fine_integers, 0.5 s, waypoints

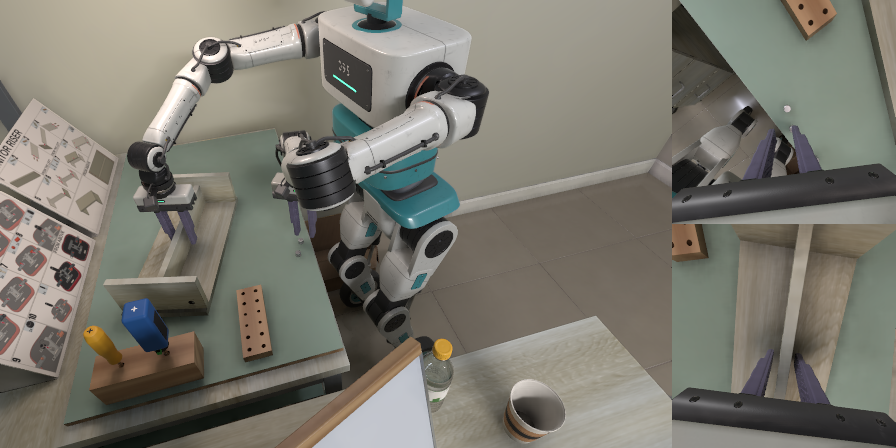R 580 -123 821, 0 0 -100, 88 -47 0, 38. L 292 26 832, 2 0 -100, 75 -66 1, 30. Base. Camera 541 703 1534, -33 -65 -69, -88 48 -4
58043,-12334,82095,-26928,-16182,16,3800,29223,2632,83230,28526,12942,202,3000,0,0,0

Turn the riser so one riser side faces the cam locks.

58080,-12337,81017,-26856,-16299,4,0,27198,2565,82638,27986,14291,17,3000,-13,-1,0
